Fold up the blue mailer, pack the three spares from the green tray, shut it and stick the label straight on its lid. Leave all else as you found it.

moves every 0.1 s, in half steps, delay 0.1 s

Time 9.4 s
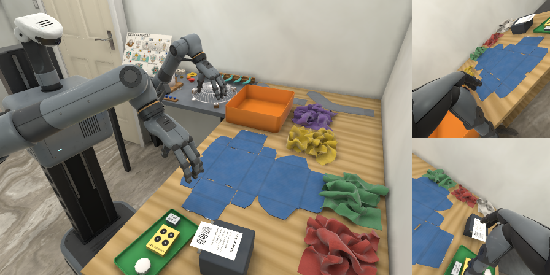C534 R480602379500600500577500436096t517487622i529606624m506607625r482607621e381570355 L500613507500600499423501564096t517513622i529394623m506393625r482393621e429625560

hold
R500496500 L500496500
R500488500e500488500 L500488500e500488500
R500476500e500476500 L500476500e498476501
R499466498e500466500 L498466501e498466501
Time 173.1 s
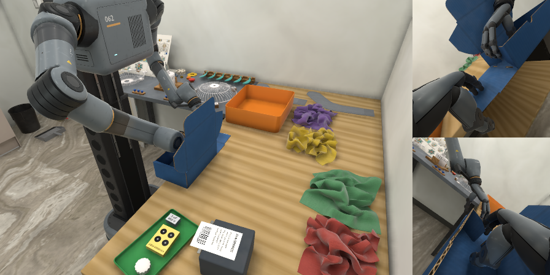C534 R484650458517594530548466581053t517512623i527581625m506581625r484582621e418553379 L495657497520595476440531574068t517495624i527411625m506411625r484411621e424582591

R502514499
R502514499r500498500
R501514497i500499500
Rt500500501
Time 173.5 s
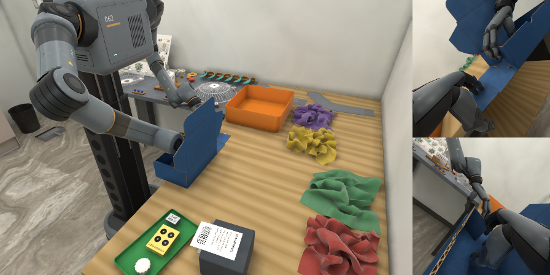C534 R484651458517594530548466581052t517513623i527581625m506581625r484582622e419554380 L495657497520595476440531574068t517495624i527411625m506411625r484411621e424582590

R502512499
hold
Ri500498500
Lm500501501
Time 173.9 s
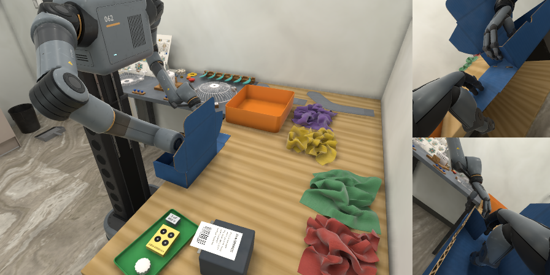C534 R484651458517594529548467581051t517514624i527581625m506581625r484581621e419554380 L495657497520595476440531574068t517495624i527411625m506411625r484411621e424582590

Rt500498500
Ri500499500 L500514500502500504500t500497500i500503500m500503500r500503500
Rr500500499 L496512502491500496500t500495500i500505500m500505500r500505500
Rt499498501r500500499 L492510507480500488500i500505500
Rt499498501r500501500 L489504508474500482500t500495500i500505500r500505500
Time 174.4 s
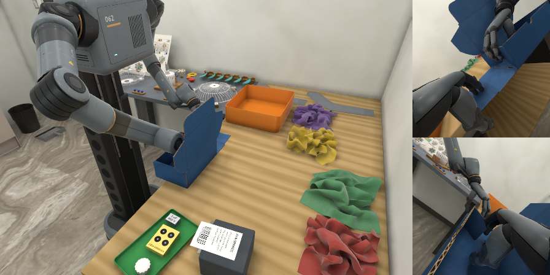C534 R484651458517594529548467581051t518513623i527580625m506581625r484581621e419554379 L495657497524593471441538572063t517492624i527415625m506411625r484414621e419582588

Ri500501500r500500501 L490500508473500480500m500505500r500504500
R500512500t499497500i500501500 L500498504479500482500t500496500m500501499
Rt499496500 L513500500483500486500t500486499i499508500m500504499
L525498491489500492500t500498500i500502500m500501500
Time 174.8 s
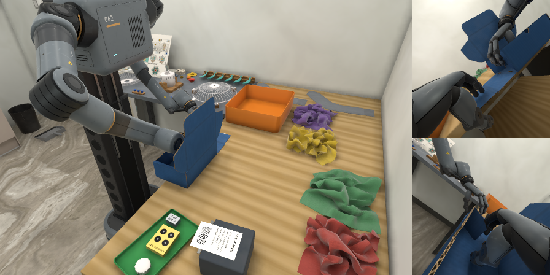C534 R484651458517594529548467581051t517514624i527581625m506581625r484582621e419554379 L494657498536582455448558563054t517487624i527419625m506417625r484418621e404584574

Rt499496500i500499500 L530494484t500502500i500499500m500502500
L522480486500502500500
L511464492501506502500i500498500
Rt498496500 L502444492500512500500
